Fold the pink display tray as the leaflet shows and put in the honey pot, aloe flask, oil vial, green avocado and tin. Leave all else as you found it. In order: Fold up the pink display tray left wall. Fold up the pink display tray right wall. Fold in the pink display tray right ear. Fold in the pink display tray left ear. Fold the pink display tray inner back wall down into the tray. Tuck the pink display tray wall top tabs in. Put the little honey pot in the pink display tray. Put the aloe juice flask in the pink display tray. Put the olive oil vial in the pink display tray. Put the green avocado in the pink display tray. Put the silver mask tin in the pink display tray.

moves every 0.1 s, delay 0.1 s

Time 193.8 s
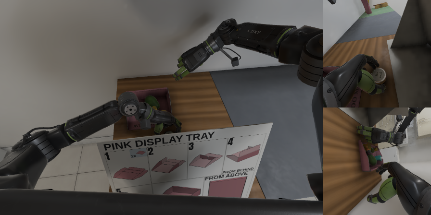C556 R529610372463585538428500430078t515500624i523593626m506593625r490540566l479539560e590545307 L513639307517591463410500457060t515490624i524416625m506415625r490460566l479461560e415604283 E502556

Lt499500500i500500501m500501500r499500500l500499500
Lt500496500i500505500m500505500l500500501
Lt500496500i500505500m500505500r500500501l500500501
Lt500496500m500505500
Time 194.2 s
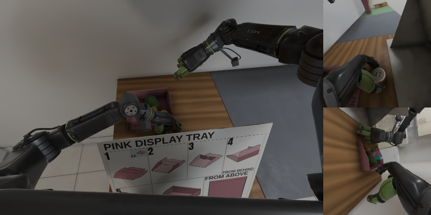C556 R529610372463585538428500430078t515500624i523593626m506593625r490540566l479539560e590545307 L513639307517591463410500457051t515486624i524420625m506419625r490460566l479461560e415604283 E502556

Lt500496500i500505500m500505500
Lt500501500i500505500m500502500
Lt500499500i500500501m501500500
Lt500491499i500502500m500503499r500500499l500500499
Lt501481497i499506499m500507498r500500497l501500497
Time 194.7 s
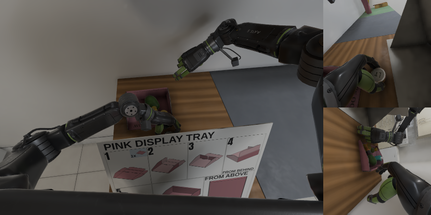C556 R529610372463585538428500430078t515500624i523593626m506593625r490540566l479539560e590545307 L513639307517591463410500457046t515484624i524424626m507423625r490460566l478461559e415604283 E502556

Lt502478495i499510497m499510497
Lt502480496i499510498m500510497r500500497l501499497
Lt502479495i499512498m500512497r500500497
Lr500500497l500500498
